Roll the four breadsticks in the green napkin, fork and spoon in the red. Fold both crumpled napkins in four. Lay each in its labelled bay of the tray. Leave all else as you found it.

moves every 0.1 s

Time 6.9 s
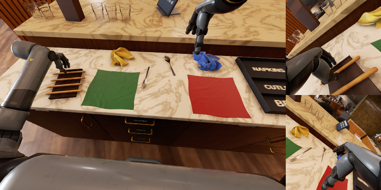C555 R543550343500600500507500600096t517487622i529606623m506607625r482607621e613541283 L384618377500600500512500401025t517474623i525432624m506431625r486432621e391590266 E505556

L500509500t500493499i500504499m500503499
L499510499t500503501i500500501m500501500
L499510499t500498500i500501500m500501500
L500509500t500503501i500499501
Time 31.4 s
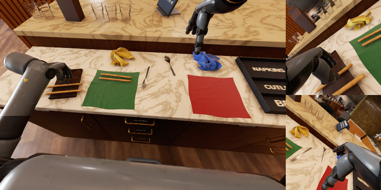C555 R543550343500600500507500600096t517487622i529606623m506607625r482607621e613541283 L397615354500600500509500400026t517475623i525432625m506432625r485432621e390595244 E505556

L473506495
L482504497500498500500
L491502498
hold
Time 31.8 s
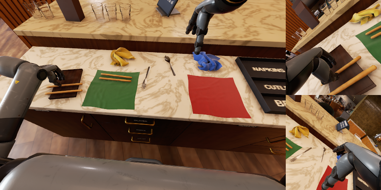C555 R543550343500600500507500600096t517487622i529606623m506607625r482607621e613541283 L387617352500600500512500401026t517475623i525432625m506432625r485432621e389594241 E505556

hold
hold
hold
L500502500
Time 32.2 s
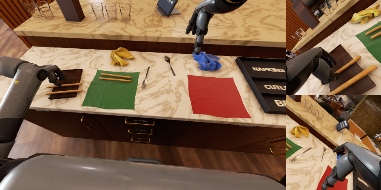C555 R543550343500600500507500600096t517487622i529606623m506607625r482607621e613541283 L387617352500600500512500401026t517475623i525432625m506432625r485432621e389594241 E505556

L500505500
L500508500
L500510500
L500511500
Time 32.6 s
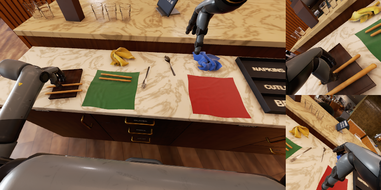C555 R543550343500600500507500600096t517487622i529606623m506607625r482607621e613541283 L387620352500600500512500401026t517475623i525432625m506432625r485432621e390595241 E505556

L500511500
L500509500
L500506500
hold
